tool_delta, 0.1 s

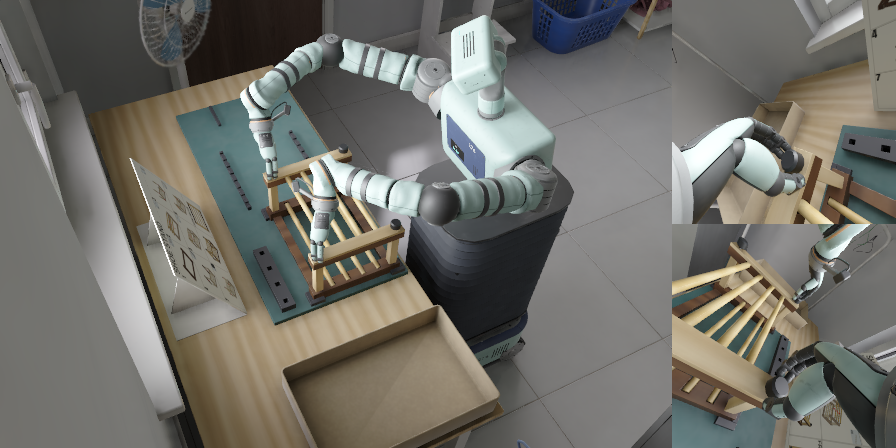R -158 1286 1276, 0 100 0, 19 0 -98, 33, tips 13 17 104, 18 62 106, 3 62 105. L -25 1285 996, 0 100 0, 8 0 100, 32, tips 12 -17 104, 17 -62 105, 4 -62 105. Base. Camera 1489, 1 76 64, 100 -1 0

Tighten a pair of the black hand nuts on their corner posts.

R500501501500500500501t500500500i500499500m500500500 L499499501500500500501t500501500i500500500m500500500 B500500500
